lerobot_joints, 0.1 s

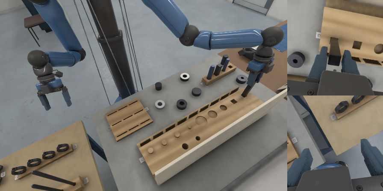R joints 11 -12 142 6 -100 -9, 416 -261 205, 50 0 -87, 0 -100 0, 94. L joints 53 40 66 5 -98 -33, 459 691 164, 16 6 -99, 34 -94 0, 30. Torso joints 781. Base. Camera 886 148 760, -62 0 -79, 15 98 -11
{"right_j1.pos": 11.5, "right_j2.pos": -11.9, "right_j3.pos": 141.8, "right_j4.pos": 5.8, "right_j5.pos": -100.4, "right_j6.pos": -8.9, "right_grip.pos": 100, "left_j1.pos": 53.3, "left_j2.pos": 39.8, "left_j3.pos": 66.5, "left_j4.pos": 5.2, "left_j5.pos": -98.1, "left_j6.pos": -32.6, "left_grip.pos": 32, "t1.pos": 781.5, "forward.pos": 0.0, "left.pos": 0.0, "turn_left.pos": 0.0}

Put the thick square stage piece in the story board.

{"right_j1.pos": 11.4, "right_j2.pos": -11.9, "right_j3.pos": 141.8, "right_j4.pos": 5.8, "right_j5.pos": -100.4, "right_j6.pos": -8.8, "right_grip.pos": 100, "left_j1.pos": 53.3, "left_j2.pos": 40.2, "left_j3.pos": 66.6, "left_j4.pos": 5.1, "left_j5.pos": -98.8, "left_j6.pos": -32.5, "left_grip.pos": 37, "t1.pos": 781.5, "forward.pos": 0.1, "left.pos": -0.1, "turn_left.pos": 0.0}
